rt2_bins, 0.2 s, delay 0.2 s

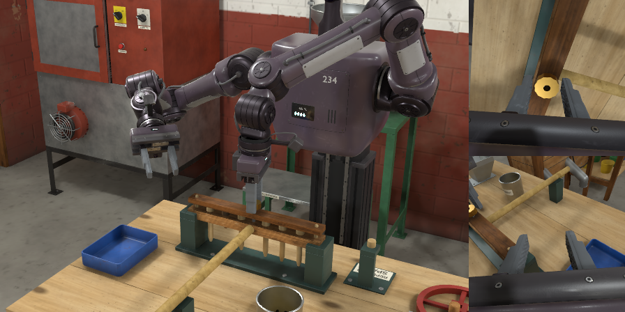R 501 -219 1053, 63 64 -44, 71 -70 0, 48. L 472 1 1012, 0 0 -100, 98 22 0, 37. Base. Camera 1561 558 1631, -81 -45 -38, -49 87 0

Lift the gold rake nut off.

0 128 128 128 128 128 128 144 128 128 128 128 128 43 169 128 128 128
